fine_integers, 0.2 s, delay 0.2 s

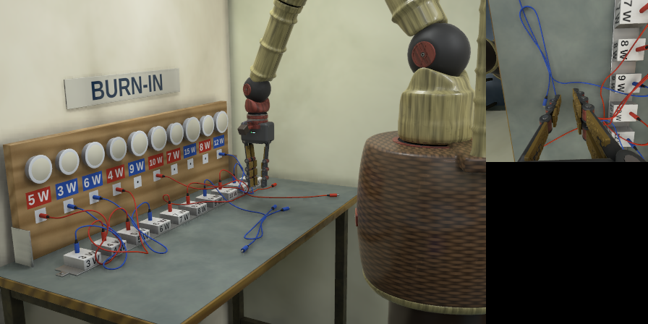R 489 -359 879, 0 3 -100, 94 -34 -1, 26. Base. Camera 237 1284 1309, 17 -96 -22, -98 -17 -3
48920,-35876,87918,-25585,-17888,-284,2591,0,0,0

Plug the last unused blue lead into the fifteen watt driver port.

44956,-36905,83334,-24582,-20348,847,2592,4,7,4
